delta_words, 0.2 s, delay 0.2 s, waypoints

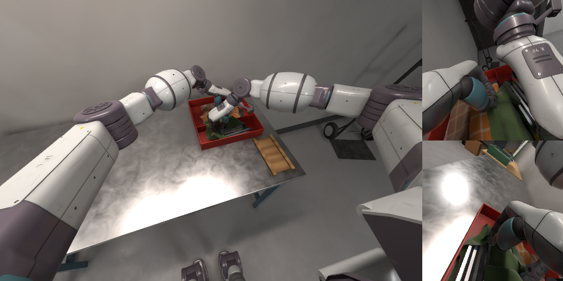R 32 614 510, -1 100 0, -97 -1 -23, 0, tips 22 49 152, 26 67 153, 9 55 78. L 83 592 619, 22 94 -26, -93 13 -33, 0, tips 20 -48 151, 25 -66 153, 8 -56 79. Base. Head -14 54. Camera 673, 0 81 58, 100 0 0

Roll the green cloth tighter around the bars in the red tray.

R left 2 down 2 away 2 tipaway 0t503527488i504474487m500499500 L right 1 tipaway 0t505472488i505526488m500500500 B500500500 E501500
